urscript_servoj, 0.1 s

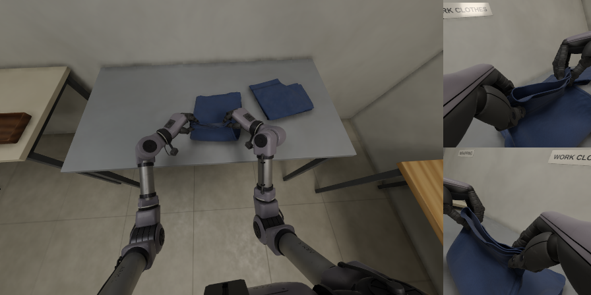R joints 14 -9 112 34 -67 -20, 583 -82 127, 35 52 -78, 77 32 55, 1, tips 14 38 126, 21 55 127, 5 55 128, -11 48 122, -28 48 110. L joints 18 5 89 -119 54 143, 590 59 127, 30 -57 -76, -74 36 -57, 0, tips 17 -44 122, 22 -60 126, 5 -58 126, -11 -52 122, -29 -52 110. Torso joints 399. Base. Head -8 66. Camera 219 -8 689, 40 -6 -91, -14 -99 0
servoj([0.2427, -0.1628, 1.9531, 0.6014, -1.1610, -0.3488]) # right
rq_move(251) # right
set_thumb([0.014, 0.038, 0.126]) # right
set_index([0.021, 0.055, 0.127]) # right
set_middle([0.005, 0.055, 0.128]) # right
set_ring([-0.011, 0.048, 0.122]) # right
set_little([-0.028, 0.048, 0.110]) # right
servoj([0.3078, 0.0820, 1.5530, -2.0832, 0.9495, 2.5029]) # left
rq_move(254) # left
set_thumb([0.017, -0.044, 0.122]) # left
set_index([0.022, -0.060, 0.126]) # left
set_middle([0.005, -0.058, 0.126]) # left
set_ring([-0.011, -0.052, 0.122]) # left
set_little([-0.029, -0.052, 0.110]) # left
set_torso([0.399])
set_base([0.000, 0.000, 0.0000])
set_head([-0.1393, 1.1516])

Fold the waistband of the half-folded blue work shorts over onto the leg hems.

servoj([0.2516, -0.1591, 1.9455, 0.6023, -1.1600, -0.3478]) # right
rq_move(255) # right
set_thumb([0.020, 0.080, 0.105]) # right
set_index([0.019, 0.032, 0.117]) # right
set_middle([0.005, 0.040, 0.120]) # right
set_ring([-0.010, 0.047, 0.122]) # right
set_little([-0.029, 0.048, 0.110]) # right
servoj([0.3164, 0.0810, 1.5443, -2.0825, 0.9488, 2.5002]) # left
rq_move(255) # left
set_thumb([0.019, -0.068, 0.109]) # left
set_index([0.020, -0.039, 0.117]) # left
set_middle([0.005, -0.048, 0.121]) # left
set_ring([-0.011, -0.051, 0.122]) # left
set_base([0.005, -0.001, 0.0000])
